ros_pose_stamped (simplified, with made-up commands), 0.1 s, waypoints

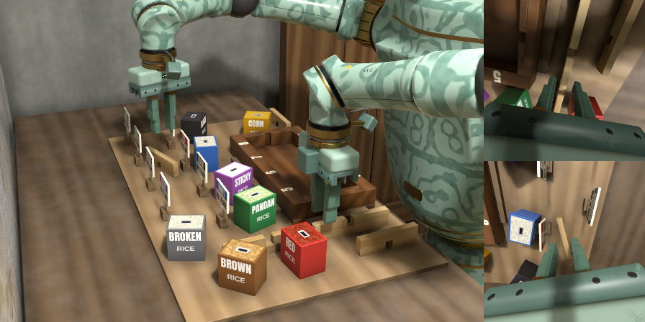R 623 -219 114, 0 0 -100, 95 31 0, 24. L 445 124 64, 0 0 -100, -2 100 0, 28. Base. Camera 865 855 541, -32 -85 -42, -93 36 -1
right_pose: {position: {x: 0.6226, y: -0.2185, z: 0.1141}, orientation: {x: 0.589, y: 0.808, z: 0.001, w: 0.001}}
right_gripper: {position: 0.0238}
left_pose: {position: {x: 0.4453, y: 0.1237, z: 0.0644}, orientation: {x: -0.010, y: 1.000, z: -0.002, w: 0.002}}
left_gripper: {position: 0.0285}
base: {forward: 0.0000, left: 0.0000, turn_left: 0.000}

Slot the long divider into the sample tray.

left_pose: {position: {x: 0.4455, y: 0.1239, z: 0.0614}, orientation: {x: -0.010, y: 1.000, z: -0.002, w: 0.002}}
base: {forward: 0.0002, left: 0.0001, turn_left: -0.001}
